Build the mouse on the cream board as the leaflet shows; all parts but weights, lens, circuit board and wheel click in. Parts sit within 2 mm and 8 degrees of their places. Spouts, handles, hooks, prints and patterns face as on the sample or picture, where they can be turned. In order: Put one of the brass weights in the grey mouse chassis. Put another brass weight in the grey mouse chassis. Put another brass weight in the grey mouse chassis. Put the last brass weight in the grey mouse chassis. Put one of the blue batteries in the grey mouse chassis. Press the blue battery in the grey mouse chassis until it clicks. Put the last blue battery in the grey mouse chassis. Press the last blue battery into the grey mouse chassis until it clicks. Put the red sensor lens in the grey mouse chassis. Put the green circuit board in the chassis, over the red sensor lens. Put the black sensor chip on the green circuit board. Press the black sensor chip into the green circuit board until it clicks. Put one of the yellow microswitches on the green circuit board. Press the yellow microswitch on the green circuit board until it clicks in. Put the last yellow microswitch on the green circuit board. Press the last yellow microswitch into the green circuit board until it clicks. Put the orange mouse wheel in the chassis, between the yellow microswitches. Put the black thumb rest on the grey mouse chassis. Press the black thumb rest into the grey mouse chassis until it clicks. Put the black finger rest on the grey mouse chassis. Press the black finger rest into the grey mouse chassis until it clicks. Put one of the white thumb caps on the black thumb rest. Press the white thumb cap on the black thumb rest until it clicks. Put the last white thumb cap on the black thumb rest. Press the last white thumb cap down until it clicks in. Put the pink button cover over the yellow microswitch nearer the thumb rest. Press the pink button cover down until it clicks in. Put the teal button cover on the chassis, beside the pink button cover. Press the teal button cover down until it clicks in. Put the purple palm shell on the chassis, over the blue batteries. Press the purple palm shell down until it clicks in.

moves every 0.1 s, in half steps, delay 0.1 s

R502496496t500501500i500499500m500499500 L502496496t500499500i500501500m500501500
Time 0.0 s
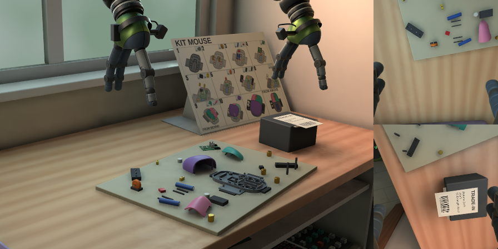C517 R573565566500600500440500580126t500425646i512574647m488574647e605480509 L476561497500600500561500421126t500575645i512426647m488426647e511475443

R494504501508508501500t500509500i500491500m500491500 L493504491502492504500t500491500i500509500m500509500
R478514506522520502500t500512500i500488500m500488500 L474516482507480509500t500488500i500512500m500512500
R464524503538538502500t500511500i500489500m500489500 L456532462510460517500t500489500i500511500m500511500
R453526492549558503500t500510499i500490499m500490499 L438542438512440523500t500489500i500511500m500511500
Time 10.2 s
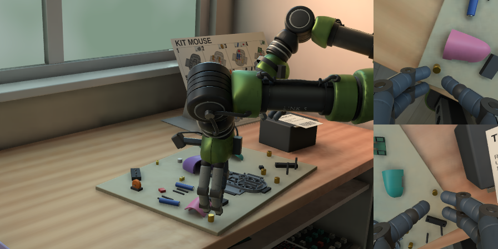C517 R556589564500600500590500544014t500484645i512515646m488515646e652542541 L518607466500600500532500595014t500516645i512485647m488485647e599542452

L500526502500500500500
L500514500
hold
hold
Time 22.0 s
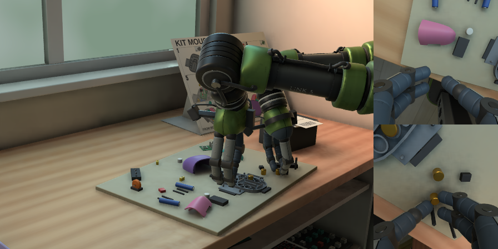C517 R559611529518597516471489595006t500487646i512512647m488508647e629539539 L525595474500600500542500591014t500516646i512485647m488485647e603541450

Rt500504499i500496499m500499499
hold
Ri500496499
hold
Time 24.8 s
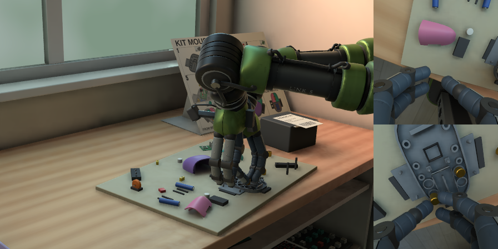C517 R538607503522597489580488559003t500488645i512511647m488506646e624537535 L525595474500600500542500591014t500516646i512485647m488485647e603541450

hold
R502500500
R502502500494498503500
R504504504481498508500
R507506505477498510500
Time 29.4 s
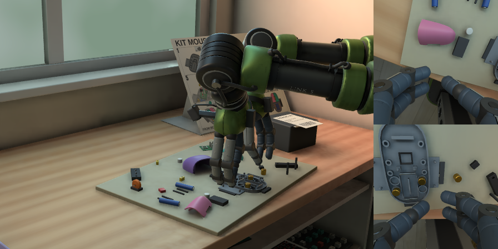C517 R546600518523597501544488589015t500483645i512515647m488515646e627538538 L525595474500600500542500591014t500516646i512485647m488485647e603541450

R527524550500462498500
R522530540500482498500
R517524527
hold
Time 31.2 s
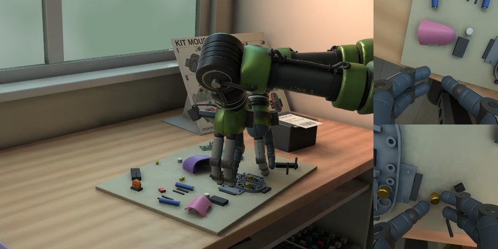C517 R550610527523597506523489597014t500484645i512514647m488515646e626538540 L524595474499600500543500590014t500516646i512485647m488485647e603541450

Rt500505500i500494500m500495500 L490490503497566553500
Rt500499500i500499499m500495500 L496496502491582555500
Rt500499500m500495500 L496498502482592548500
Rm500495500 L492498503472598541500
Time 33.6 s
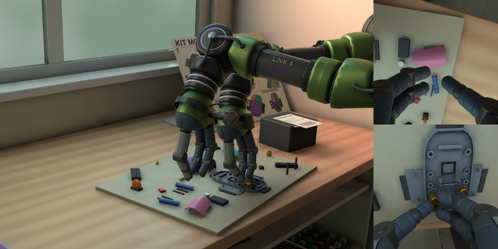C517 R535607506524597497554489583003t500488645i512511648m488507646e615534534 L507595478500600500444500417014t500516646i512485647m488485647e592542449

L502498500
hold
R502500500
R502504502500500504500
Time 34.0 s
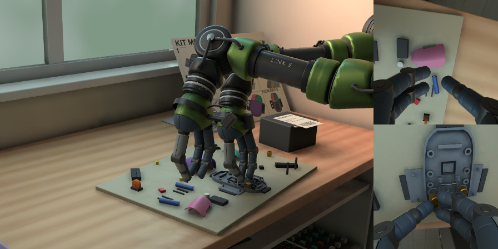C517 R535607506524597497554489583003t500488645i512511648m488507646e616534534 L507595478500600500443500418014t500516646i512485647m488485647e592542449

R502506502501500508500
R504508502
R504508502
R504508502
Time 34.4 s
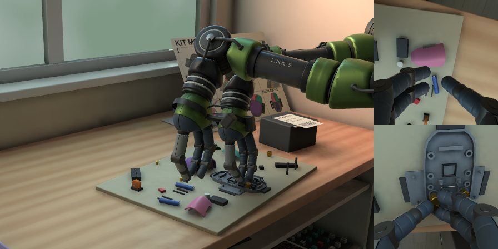C517 R535608506521598497555491583003t500488645i512511648m488507646e617535534 L507595478500600500443500418014t500516646i512485647m488485647e592542449

hold
R502502502
hold
hold
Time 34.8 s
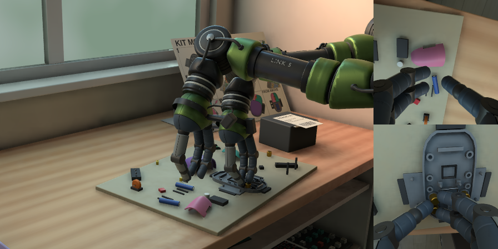C517 R535609506521598497555491583003t500488645i512511648m488507646e617535535 L507595478500600500443500418014t500516646i512485647m488485647e592542449

hold
Rt500502500i500496498
Rt500501500i500499500
Rt500499500i500501500m500501500
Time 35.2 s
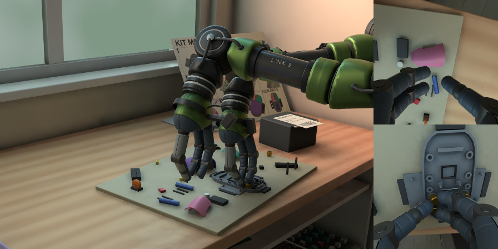C517 R535609506521598497555491583003t500488645i512511648m488507646e617535535 L507595478500600500443500418014t500516646i512485647m488485647e592542449

Rt500498499i500503500m500503500
Rt500497500i500503500m500504500
Rm500503500
Rt500499500i500502499m500504500
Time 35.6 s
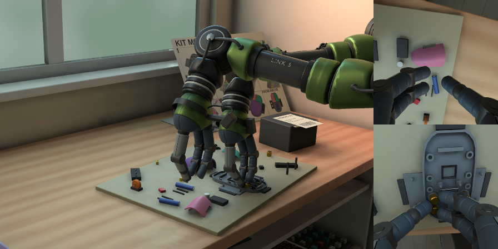C517 R535609506521598497555491583008t500486645i512513648m488509646e617535535 L507595478500600500443500418014t500516646i512485647m488485647e592542449

Rm500503501
Ri500500499m500503501
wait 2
R502494500m500501500
R502488500
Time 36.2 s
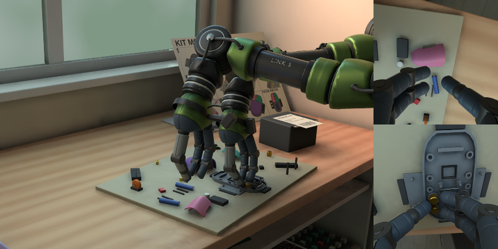C517 R535609506521598497555491583011t500485645i512514647m488513646e617535535 L507595478500600500443500418014t500516646i512485647m488485647e592542449

R502478500
R504474500
hold
hold
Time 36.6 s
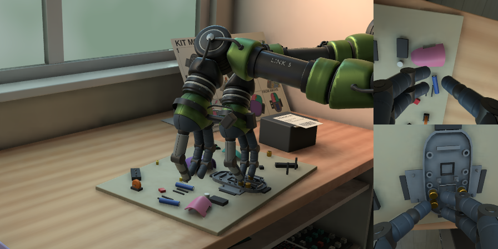C517 R535606506520598497555491583011t500485645i512514647m488513646e618535535 L507595478500600500443500418014t500516646i512485647m488485647e592542449

hold
R503494506t500498501i500501500m500502500
R512476525500502502500
R525458552
R542460584503506508500t500499500
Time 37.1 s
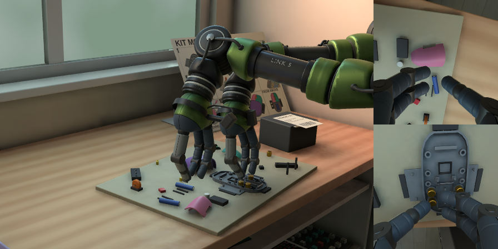C517 R536604508520598497555491583013t500484646i512515647m488515646e619535535 L507595478500600500443500418014t500516646i512485647m488485647e592542449

R552472608503510512500
R562488623505514516500
R562494627506516518500
R562498627506516518500
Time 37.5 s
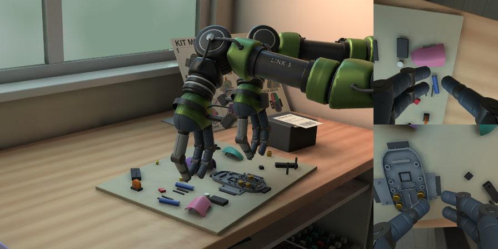C517 R543599524514599498560494580015t500483646i512515647m488515647e633540540 L507595478500600500443500418014t500516646i512485647m488485647e592542449

R560500625504514518500
R555510613503512516500
R550520600503510512500
R540532579
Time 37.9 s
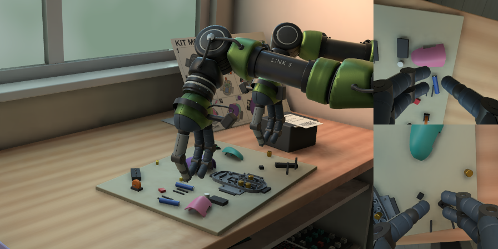C517 R553599546503600499567499574015t500483646i512515647m488515647e648542541 L507595478500600500443500418014t500516646i512485647m488485647e592542449

R530538557
R517530533
R507516515502500500500
R502504504
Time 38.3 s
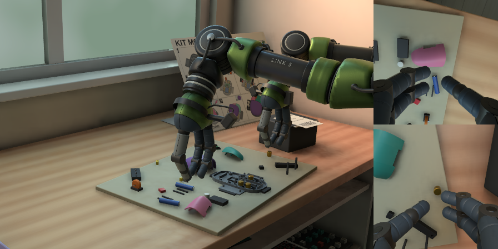C517 R558605558500600499569500572015t500483646i512515647m488515647e651542541 L507595478500600500443500418014t500516646i512485647m488485647e592542449

L502498500
hold
R502500498
R502512498
R500526500
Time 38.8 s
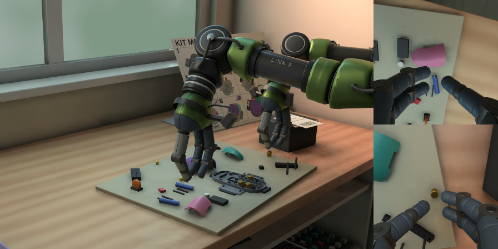C517 R559605559500600500569500572015t500483646i512515647m488515647e651542541 L507595478500600500443500418014t500516646i512485647m488485647e592542449

R500528500
R500522500
R502512498
hold
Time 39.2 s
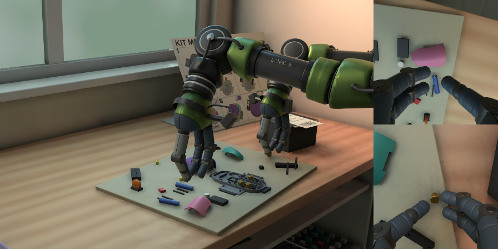C517 R558610559500600500569500572015t500483646i512515647m488515647e651542541 L507595478500600500443500418014t500516646i512485647m488485647e592542449

hold
R502500500
hold
Rt500505500i500495500m500496500
Rm500495500
Rt500505500i500494500
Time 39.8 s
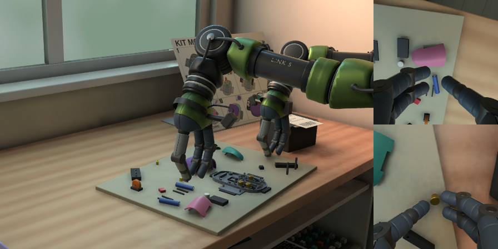C517 R558611559500600500569500572014t500484646i512515647m488515647e651542541 L507595478500600500443500418014t500516646i512485647m488485647e592542449

Rt500506500i500494500m500495500
Rt500501500i500499500m500495500
Rm500495500
Rm500495500
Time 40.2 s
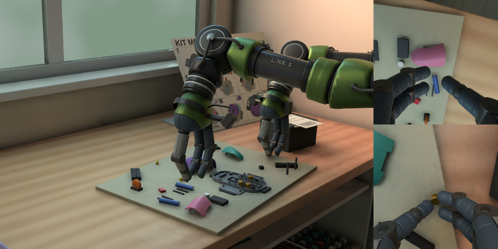C517 R558610559500600500569500572005t500488646i512511648m488509647e651542541 L507595478500600500443500418014t500516646i512485647m488485647e592542449

Rt500506498i500494498m500499499
hold
hold
Rt500504499
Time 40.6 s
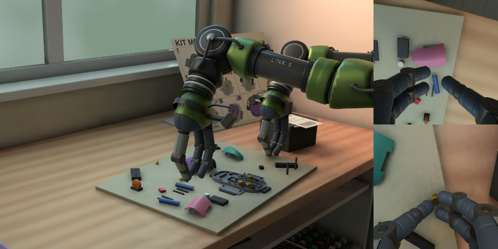C517 R558610559500600500569500572002t500489646i512511648m488506646e651542541 L507595478500600500443500418014t500516646i512485647m488485647e592542449

hold
hold
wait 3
R502498500
R502492500
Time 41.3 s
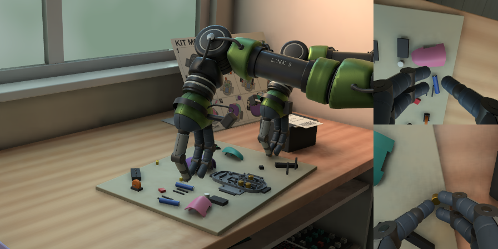C517 R558610559500600500569500572002t500490646i512511648m488507646e651542541 L507595478500600500443500418014t500516646i512485647m488485647e592542449

R502480500
R500458500
R499440492500502500500
R493436465500504500500
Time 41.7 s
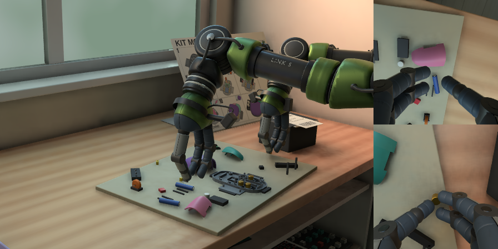C517 R558607559500600500569500572002t500490646i512511648m488507646e651542541 L507595478500600500443500418014t500516646i512485647m488485647e592542449

R483446429500508500500
R473466402500510500500
R469484386500512500500
R467494381500512502500
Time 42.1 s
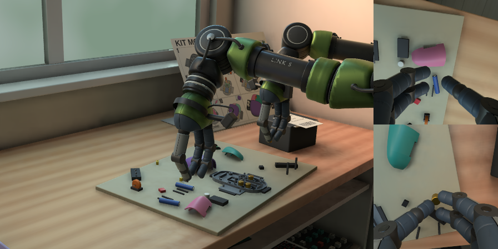C517 R556598549500600500572500570002t500490646i512511648m488507646e652542540 L507595478500600500443500418014t500516646i512485647m488485647e592542449

R466498379498512502500
R466498379498512502500
R469502380498512500500
R474514396500512500500
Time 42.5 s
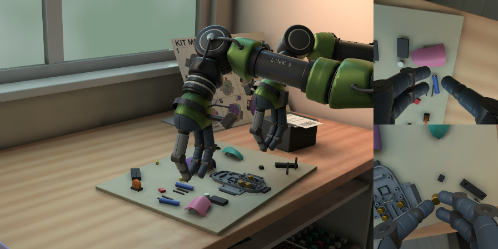C517 R550597528500600500577500564002t500490646i512511648m488507646e650542540 L507595478500600500443500418014t500516646i512485647m488485647e592542449

R480528418
R489544451498506502500
R496550476
R501538494
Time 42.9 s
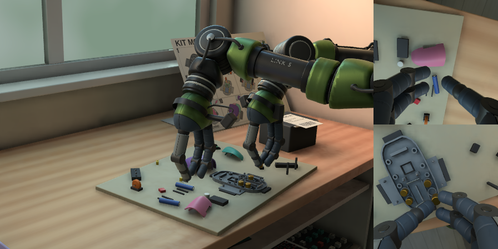C517 R546602512500600501580499560002t500490646i512511648m488507646e644542538 L507595478500600500443500418014t500516646i512485647m488485647e592542449

R502520500
hold
hold
hold
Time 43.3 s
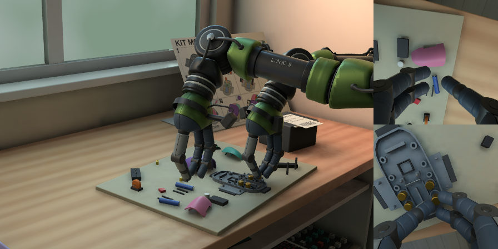C517 R545607511500600500581500559002t500490646i512511648m488507646e644542538 L507595478500600500443500418014t500516646i512485647m488485647e592542449

R502500502492500503500
R502502504484500505500
R502504504481500508500
R502506504481500508500
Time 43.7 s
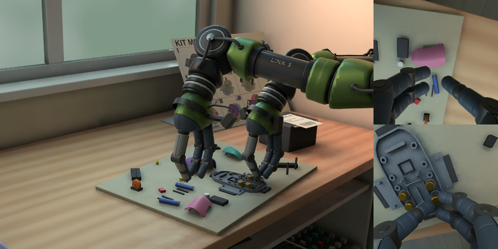C517 R545607512498600494581505559002t500490646i512511648m488507646e645542538 L507595478500600500443500418014t500516646i512485647m488485647e592542449

R502506502
R502506500496500500500
R500508496516500495500
R499506494529500489500
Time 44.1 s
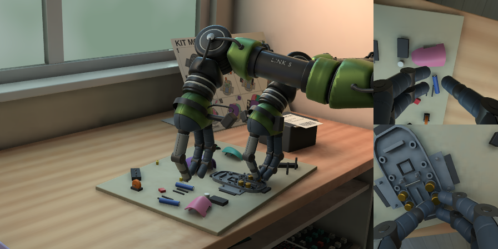C517 R545609512496599488581510558002t500490646i512511648m488507646e647542539 L507595478500600500443500418014t500516646i512485647m488485647e592542449

R497504494527500489500
hold
hold
hold
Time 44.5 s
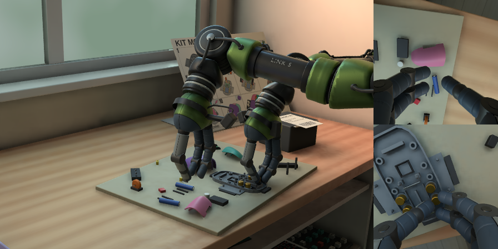C517 R545609511501600502581498559002t500490646i512511648m488507646e643542538 L507595478500600500443500418014t500516646i512485647m488485647e592542449

R504498500
Rt500502499i500496498
Rt500501500i500498500
Rt500499500i500501500m500501500
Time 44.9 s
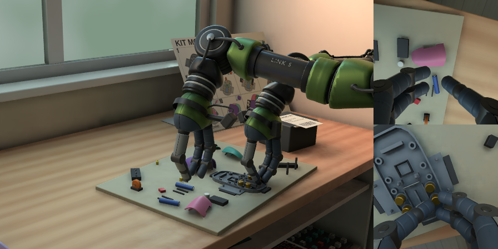C517 R545609511501600502581498559002t500489646i512511648m488507646e643542538 L507595478500600500443500418014t500516646i512485647m488485647e592542449

Rt500498500i500502500m500503500
Rt500497500i500504500m500504500
Rt500496500i500504500m500505500
Ri500502499
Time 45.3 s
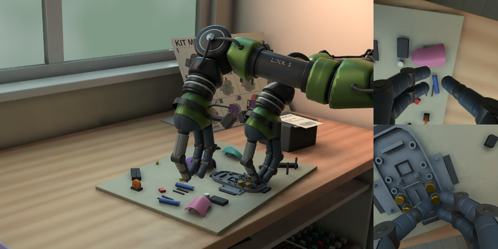C517 R545609511501600502581498559008t500487646i512514648m488509646e643542538 L507595478500600500443500418014t500516646i512485647m488485647e592542449

Rt500498499i500500499
Rt500500499i500499499m500502501
hold
Ri500499500
R502494500m500501500
R502488500
